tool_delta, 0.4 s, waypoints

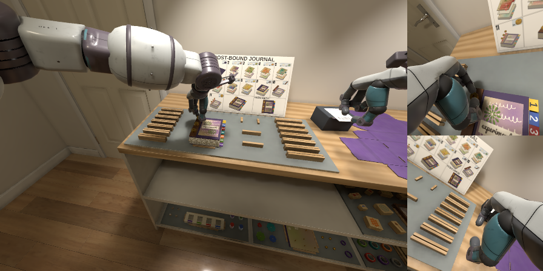R 449 241 400, 0 100 0, 19 0 98, 16, tips 24 33 133, 26 84 136, 9 54 93. L -25 354 589, 1 100 -5, 48 -5 -88, 3, tips 24 -40 133, 27 -74 136, 9 -54 83. Base. Camera 414, 0 61 79, 100 0 0

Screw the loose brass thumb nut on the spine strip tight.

R500501500500500500501t500499500i500500500m500500500 L502498500501498592497t500493498i501506497m500500496 B500500500
